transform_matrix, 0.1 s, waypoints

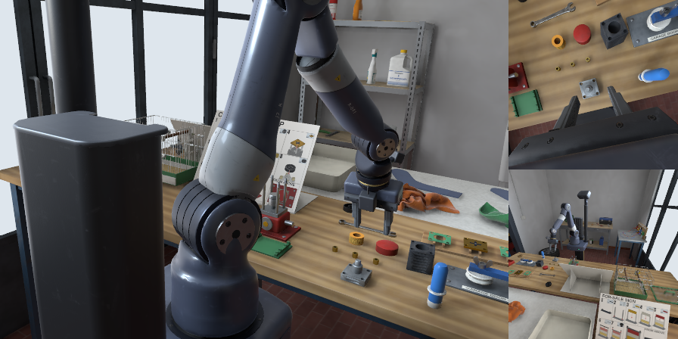R 443 -151 971, 35 0 -94, -1 -100 0, 55. Base. Camera -434 -347 1362, 83 47 -30, 51 -86 4
matrix: 0.938 -0.005 0.346 0.443 -0.005 -1.000 -0.002 -0.151 0.346 0.001 -0.938 0.971; gripper: 0.055
base: 0.000 0.000 0.000

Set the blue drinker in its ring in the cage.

matrix: 0.938 0.000 0.346 0.432 0.002 -1.000 -0.007 -0.251 0.346 0.007 -0.938 0.961
base: 0.000 -0.001 0.000
